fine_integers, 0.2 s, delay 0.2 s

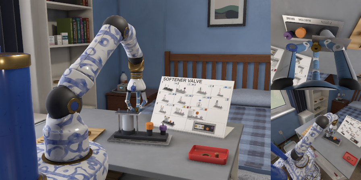R 598 -1 158, 0 0 -100, 25 97 0, 23, tips 0 -19 146, 17 9 147, -18 10 146. Base. Camera -644 -573 510, 89 42 -19, 42 -91 -2
59818,-94,15822,-3954,-31159,44,2327,0,-1890,14603,1710,902,14678,-1789,1038,14580,0,0,0

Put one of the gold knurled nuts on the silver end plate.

59820,65,15725,-17358,-26148,8,846,0,-264,13812,-672,-204,13284,285,-145,13411,2,0,-2
